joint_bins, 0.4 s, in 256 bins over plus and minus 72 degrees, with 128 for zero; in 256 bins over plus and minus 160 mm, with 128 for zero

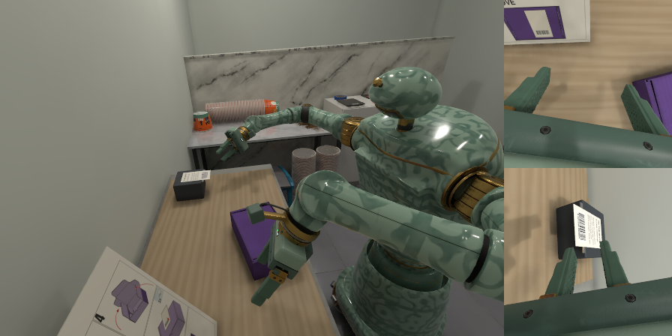R joints 111 85 -91 101 -72 31 -119, 647 -406 139, 81 44 -40, 40 8 91, 30. L joints 132 47 -100 102 -121 85 9, 653 222 154, 51 -8 -86, -35 -93 -12, 90. Torso joints 144. Base. Camera 723 532 567, -19 -86 -47, -97 24 -6

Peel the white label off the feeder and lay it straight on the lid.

103 121 138 124 178 100 86 67 128 128 128 128 128 128 128 209 128 128 128 128
